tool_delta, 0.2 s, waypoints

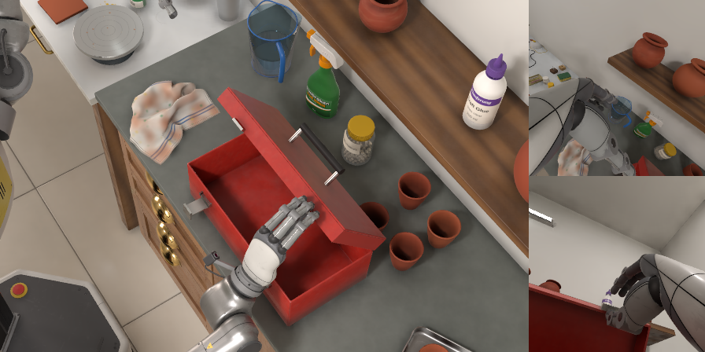R 86 1325 766, 72 -11 69, 2 -98 -18, 31, tips 15 30 133, 24 74 135, 6 80 135, -11 75 131. L -145 1182 1157, 71 67 -22, -8 -23 -97, 104, tips 9 10 133, 25 -112 135, 7 -113 135, -11 -113 131. Camera 1621, 1 85 53, 100 -1 0

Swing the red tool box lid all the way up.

R497503524496501500496t499502500i500498500m500498500r500498500 L500500500500500500500
